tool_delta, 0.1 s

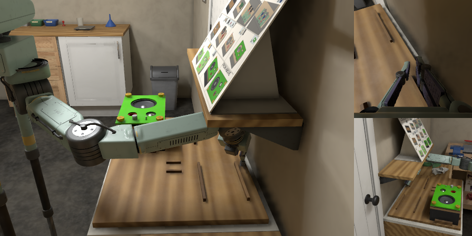R 210 528 833, 31 76 58, 88 0 -47, 14. Base. Camera 590, 0 44 90, 100 0 0

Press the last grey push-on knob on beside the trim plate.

R508495510500500500501 B500500500
